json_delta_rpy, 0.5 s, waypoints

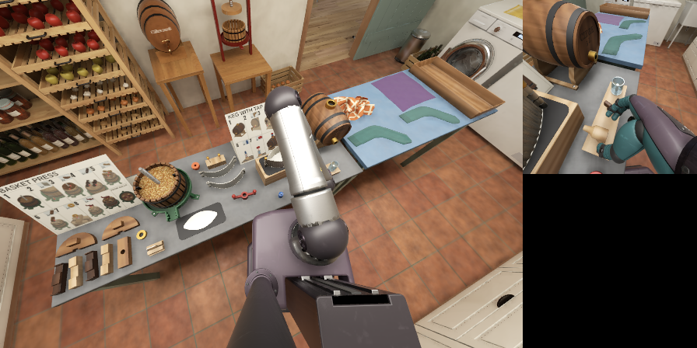R 399 -128 102, 39 33 -86, 37 -91 -18, 52, tips 15 13 124, 23 80 125, 6 81 125, -10 41 66, -22 39 60. Base. Camera 5 152 912, 45 -1 -89, -2 -100 0

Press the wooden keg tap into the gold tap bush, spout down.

{"arm": {"position": {"x": 9.3, "y": 7.2, "z": -28.4}, "rotation": {"roll": 0.0, "pitch": 0.1, "yaw": 0.5}, "grip": 0.34, "thumb": {"thumb_x": 0.1, "thumb_y": 9.8, "thumb_z": 0.0}, "index": {"index_x": 0.0, "index_y": -9.7, "index_z": 0.0}, "middle": {"middle_x": 0.0, "middle_y": -9.8, "middle_z": 0.0}, "ring": {"ring_x": -0.4, "ring_y": -0.3, "ring_z": -0.4}, "little": {"little_x": 0.2, "little_y": 0.0, "little_z": 0.1}}, "base": {"forward": 0.0, "left": 0.2, "turn_left": 0.0}}
